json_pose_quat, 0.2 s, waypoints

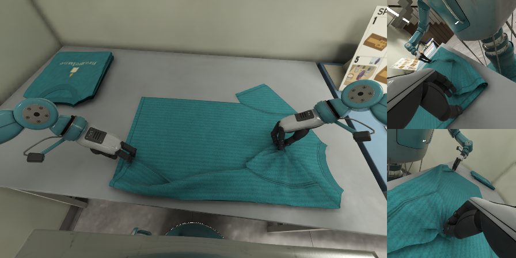R 427 -267 32, -18 2 -98, 17 99 -1, 0, tips 14 40 125, 21 46 124, 5 50 126. L 353 237 34, 4 -7 -100, 7 100 -6, 34, tips 14 -22 124, 22 -72 126, 4 -69 126. Base. Head 3 56. Camera 162 4 494, 56 3 -83, 5 -100 0
{"right": {"position": [0.427, -0.267, 0.032], "rotation": [0.089, -0.084, -0.993, -0.004], "gripper": 0.000, "thumb": [0.014, 0.040, 0.125], "index": [0.021, 0.046, 0.124], "middle": [0.005, 0.050, 0.126]}, "left": {"position": [0.353, 0.237, 0.034], "rotation": [0.021, 0.032, 0.999, -0.032], "gripper": 0.034, "thumb": [0.014, -0.022, 0.124], "index": [0.022, -0.072, 0.126], "middle": [0.004, -0.069, 0.126]}, "base": [0.000, 0.000, 0.000], "head": [0.055, 0.978]}

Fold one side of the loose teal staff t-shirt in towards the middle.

{"right": {"thumb": [0.020, 0.078, 0.105], "index": [0.018, 0.025, 0.112], "middle": [0.005, 0.036, 0.118]}, "left": {"position": [0.351, 0.236, 0.038], "rotation": [0.030, 0.032, 0.998, -0.035], "gripper": 0.036, "thumb": [0.015, -0.022, 0.124], "index": [0.022, -0.073, 0.126], "middle": [0.004, -0.072, 0.126]}, "head": [0.057, 0.977]}
